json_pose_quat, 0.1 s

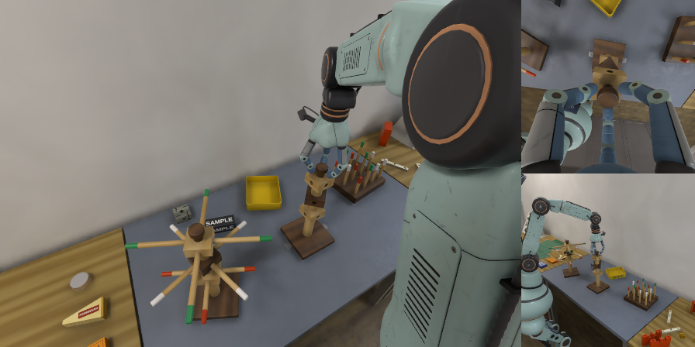R 391 -199 315, 0 0 -100, -34 -94 0, 37, tips 0 -26 146, 23 13 146, -23 13 147. Base. Head -29 42. Camera 46 170 730, 65 -35 -67, -48 -88 0
{"arm": {"position": [0.391, -0.199, 0.315], "rotation": [0.000, 0.985, -0.172, 0.000], "gripper": 0.037, "thumb": [0.000, -0.026, 0.146], "index": [0.023, 0.013, 0.146], "middle": [-0.023, 0.013, 0.147]}, "base": [0.000, 0.000, 0.000], "head": [-0.499, 0.738]}

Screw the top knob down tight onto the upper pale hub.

{"arm": {"position": [0.390, -0.199, 0.315], "rotation": [0.000, 0.998, 0.066, 0.000]}, "head": [-0.496, 0.738]}
